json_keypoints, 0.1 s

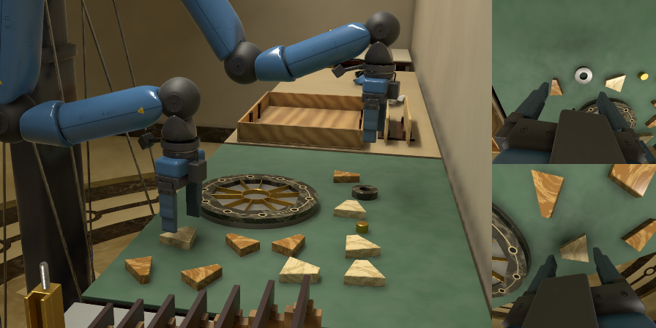R 316 -156 49, 0 0 -100, -8 -100 0, 72. L 588 249 146, 0 0 -100, 0 -100 0, 94. Base. Camera 807 -1057 487, -36 88 -31, 93 38 1
{"right": {"points": [316.1, -155.1, 168.8, 320.0, -109.7, 48.6, 312.4, -201.4, 48.9]}, "left": {"points": [587.8, 249.2, 265.9, 587.7, 192.2, 145.9, 587.7, 306.2, 145.9]}, "base": [0.0, 0.0, 0.000]}

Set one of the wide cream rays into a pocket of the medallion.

{"right": {"points": [316.2, -155.1, 166.1, 320.3, -109.7, 45.9, 312.2, -201.4, 46.2]}, "left": {"points": [587.8, 249.1, 265.8, 587.7, 192.2, 145.8, 587.7, 306.2, 145.8]}, "base": [0.1, 0.0, 0.000]}
